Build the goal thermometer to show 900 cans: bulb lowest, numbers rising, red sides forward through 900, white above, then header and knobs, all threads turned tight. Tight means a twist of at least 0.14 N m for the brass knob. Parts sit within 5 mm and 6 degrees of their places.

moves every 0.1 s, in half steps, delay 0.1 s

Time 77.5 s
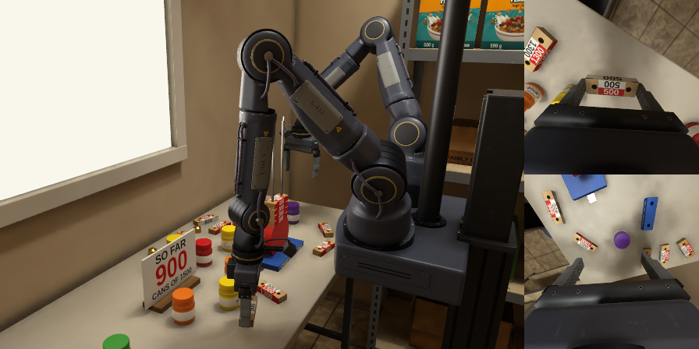C517 R533607601500600500428501570107e588493593 L493638451500600501490500401089e500504454

R490526566500576500500 L509390529500560500500e614418530
R489528564500574500500 L512400532497572499500e611434507
R489528562502574499500 L511412534497576499500e602450483
R489530562502576499500 L510416537500578500500e596464459
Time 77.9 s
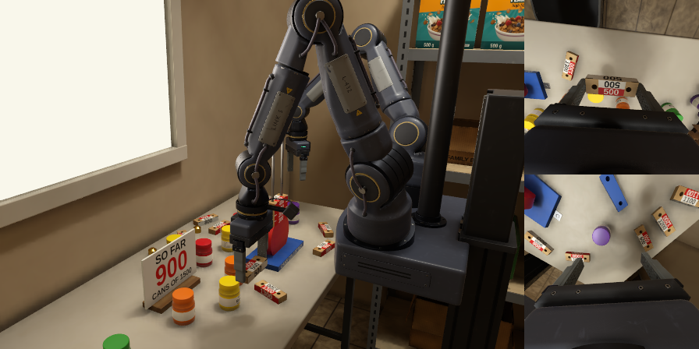C517 R530613615500600499477501597107e582497597 L495616458500600500448500415089e523487460

R489532558501574502500 L511420539500576500500e587476439
R491536557501576502500 L512420545500578500500e572490421
R490538555500574500500 L512424547497576499500
R490546555502574499500 L513422553500578500500
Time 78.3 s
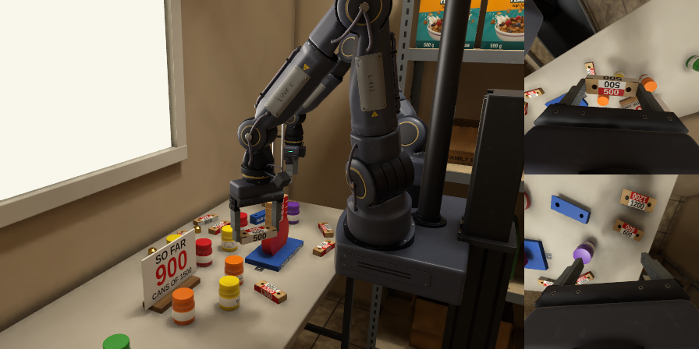C517 R528621628500600499532500595107e574503600 L497600467500600500410500456089e542482447

R491550552502566499500 L512426556500576500500
R493560547501548502500 L516428559500580500500
R495562537501524502500 L516432561500578500500
R498552521 L517432562500578500500
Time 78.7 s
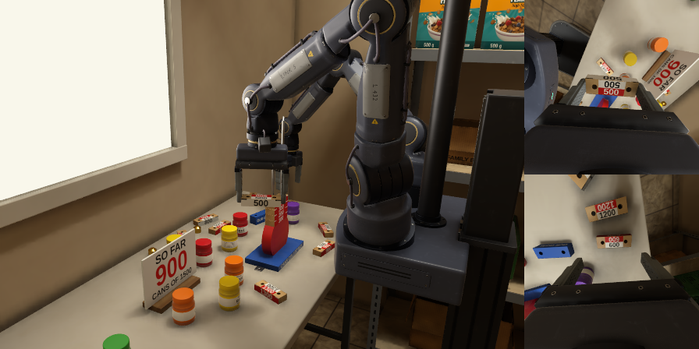C517 R525633638500600500568500574107e566514605 L500584479500600500401500511089e548484433

R499536507 L515432563500576500500
R498516501 L516434561499576498500
R502504499 L516434561499576498500
L515434561500576500500
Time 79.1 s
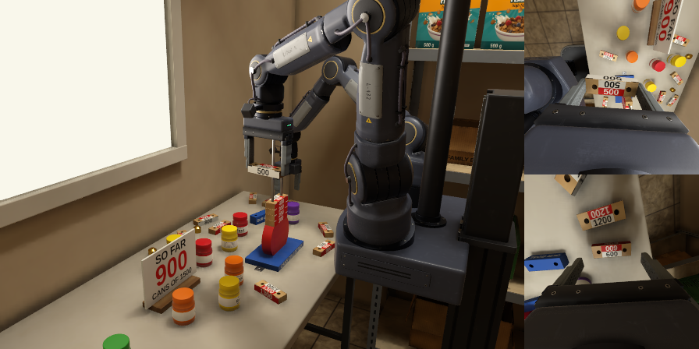C517 R525640640500600500569500573107e563520608 L503570492500600499422500563089e548484433

L515434561502576499500
L515432561502578499500
L513432562500578500500
L512432560500576500500
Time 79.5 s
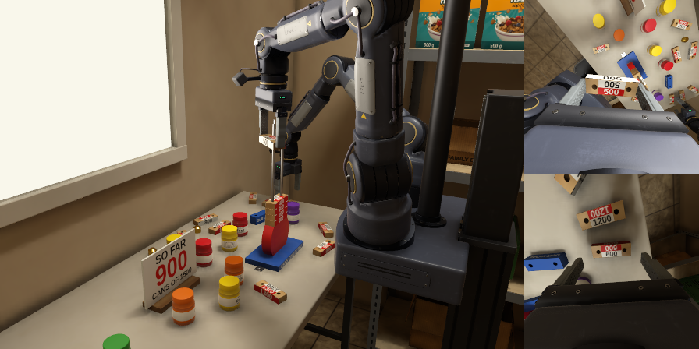C517 R525640640500600500569500573107e563520608 L506556506500600500469500595089e547482439

L510434561500576500500
L507434569500578500500e503490565
L507442580500572500500
L513456593500556500500
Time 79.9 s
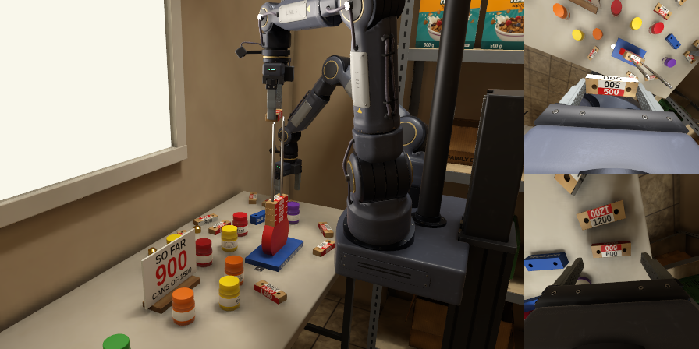C517 R525640640500600500569500573107e563520608 L507542520500600500524500597089e547480451

L516472598500538500500
L516484585500518500500
L514492564502506499500
L510496542
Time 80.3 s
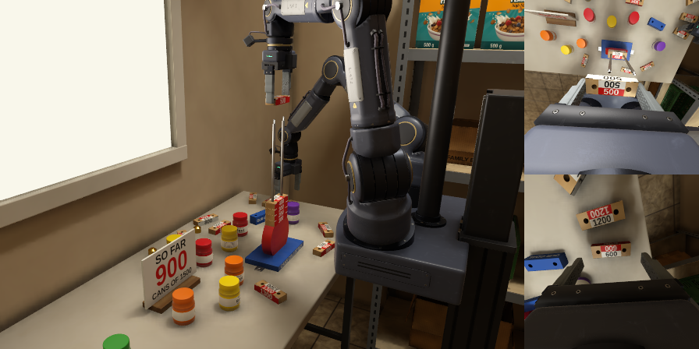C517 R525640640500600500569500573107e563520608 L510536539500600499546501589089e547480469

L506498524
L503498507
hold
hold
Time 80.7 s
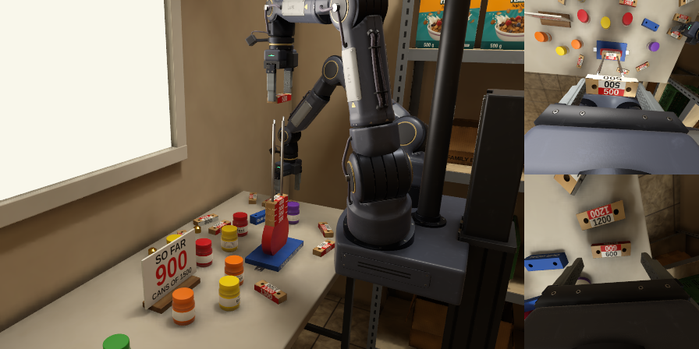C517 R525640640500600500569500573107e563520608 L511536544501600500546500589089e546481474

hold
hold
L500498496
L499498494
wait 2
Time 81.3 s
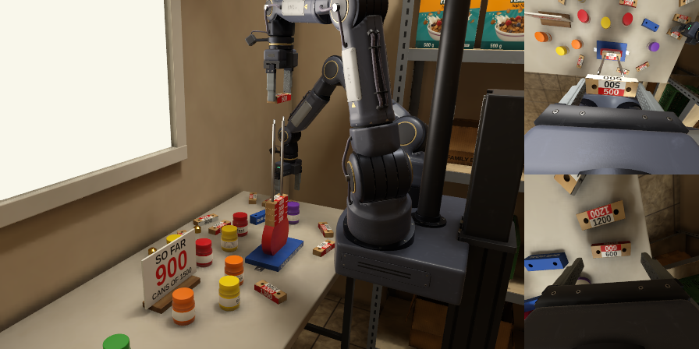C517 R525640640500600500569500573107e563520608 L511536544501600500546500589089e546481474

hold
L503518497
L503536497
L503544497
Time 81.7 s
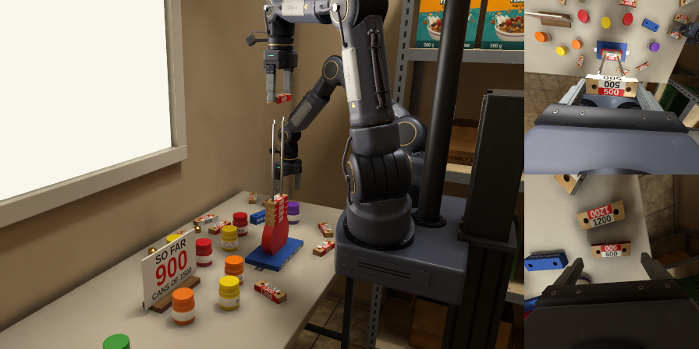C517 R525640640500600500569500573107e563520608 L511537544500600500546500589089e546481474

L503542497
L503538497
L501534497
L501526497
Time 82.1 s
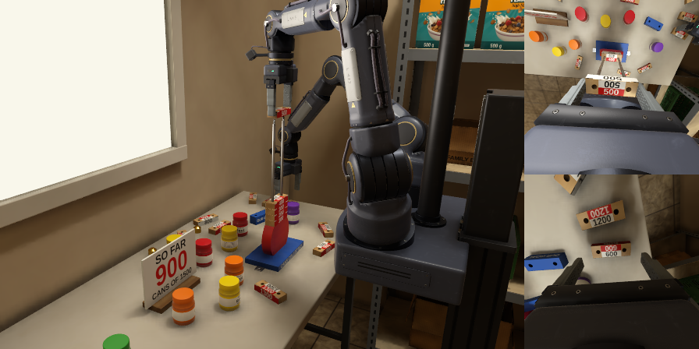C517 R525640640500600500569500573107e563520608 L511547544501600500546500589089e546481474

L501520497
L501512497
L501508497
hold
